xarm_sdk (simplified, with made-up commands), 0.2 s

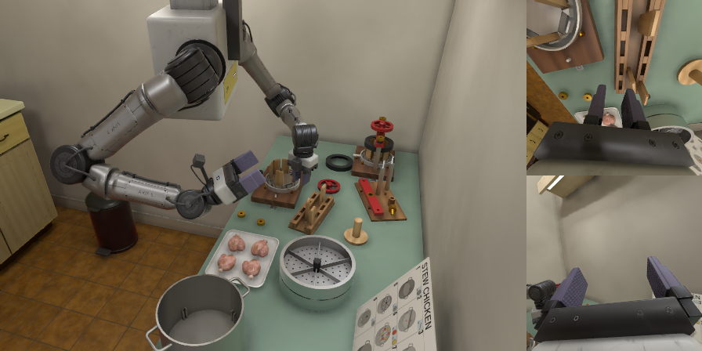R 199 -324 1256, 82 28 49, 27 -96 9, 94. L 317 65 980, 0 0 -100, 83 -56 0, 27. Base. Camera 308 -1129 1757, -9 84 -54, 99 11 0
right.set_servo_cartesian([199.2, -323.5, 1256.3, 9.9, -59.9, -172.6])
right.set_gripper_position(850)
left.set_servo_cartesian([316.7, 64.9, 979.9, -179.8, 0.0, 56.3])
left.set_gripper_position(246)
base.move(0.0, 0.0, 0.0)

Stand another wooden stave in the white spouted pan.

right.set_servo_cartesian([199.1, -323.6, 1256.4, 10.0, -59.9, -172.6])
left.set_servo_cartesian([339.1, 22.1, 970.2, -179.7, 0.0, 61.3])
